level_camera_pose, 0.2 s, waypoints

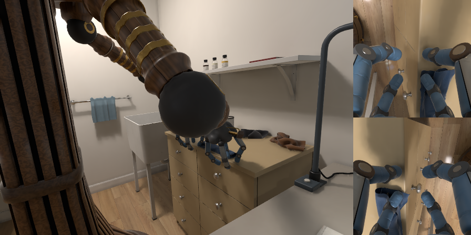R 195 334 720, 24 97 9, -94 20 27, 57, tips 0 -38 179, 38 0 178, 0 39 179, -38 -1 179. L 65 334 960, 20 97 16, 24 -21 95, 58, tips 0 38 179, 38 0 179, 0 -39 179, -38 0 179. Base. Camera 494, -1 18 98, 100 7 0
R549583430524597509406520527057t500500500i500500500m500500500r500500500 L516583490520597516524479595058t500500500i500500500m500500500r500500500 B500500500

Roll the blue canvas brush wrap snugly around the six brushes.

R549584430524597508406521528057i501500501r503499500 L516584490518597517524479595057r503501500
